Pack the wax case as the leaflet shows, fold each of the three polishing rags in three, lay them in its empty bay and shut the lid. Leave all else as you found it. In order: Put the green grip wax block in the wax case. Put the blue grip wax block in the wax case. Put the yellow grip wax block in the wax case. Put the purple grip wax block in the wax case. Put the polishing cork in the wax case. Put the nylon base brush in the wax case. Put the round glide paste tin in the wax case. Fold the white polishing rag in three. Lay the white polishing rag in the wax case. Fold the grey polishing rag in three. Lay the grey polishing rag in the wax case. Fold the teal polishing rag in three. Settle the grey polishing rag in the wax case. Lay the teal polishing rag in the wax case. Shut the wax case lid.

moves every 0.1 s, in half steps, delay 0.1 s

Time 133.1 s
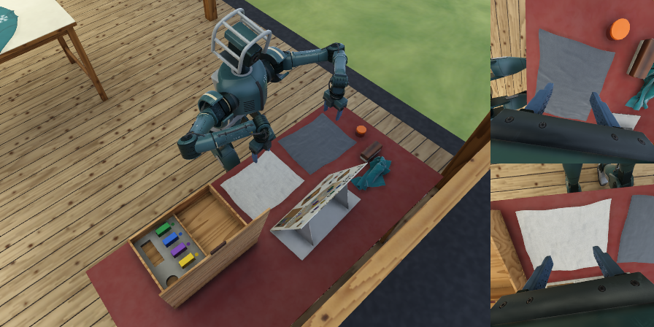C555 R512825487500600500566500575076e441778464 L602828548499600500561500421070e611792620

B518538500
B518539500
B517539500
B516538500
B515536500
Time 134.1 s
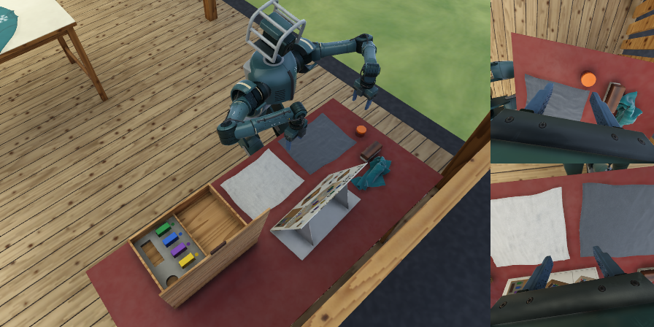C555 R551825504500600500566500575076e481778482 L641828565499600500561501421070e651792637

B507516500
B505512500
B503508500
hold
hold
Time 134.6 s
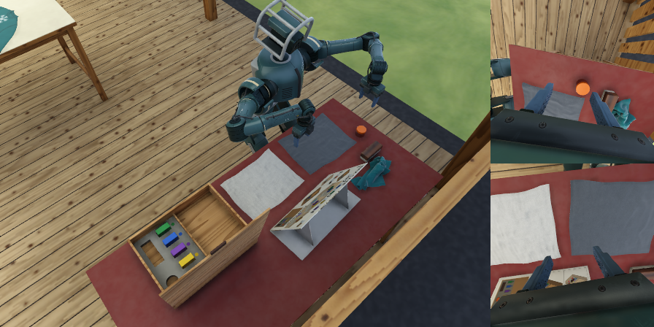C555 R558825507500600500566500575076e486778484 L647828568499600500561501421070e656792640

hold
hold
hold
L502504480
L503508457
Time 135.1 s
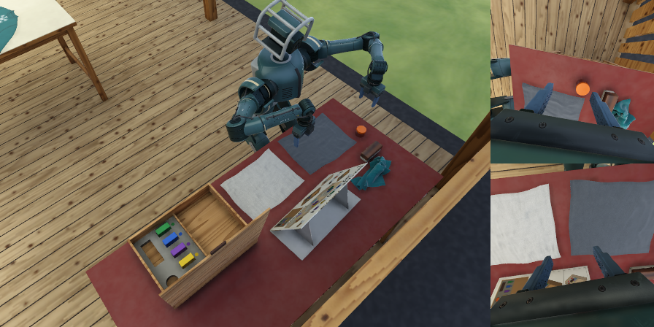C555 R558825507500600500566500575076e486778484 L647828568499600500561500421070e656792640

L505514430500498500500
L507516412
L507518404500498500500
L508518402
L508518402498498499500
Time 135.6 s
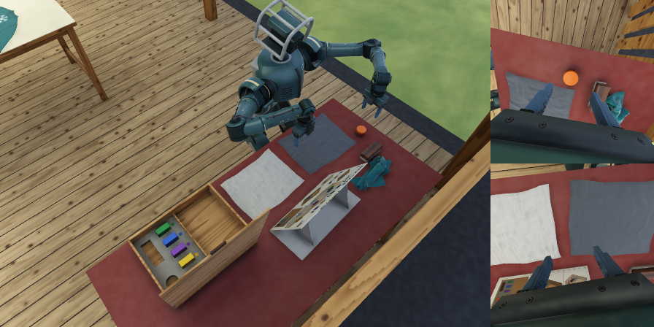C555 R558825507500600500566500575076e487778484 L649832550499600501562501422070e654792623

L510520402499496497500
L508524406
L509530413498498499500
L507542431
L505548449
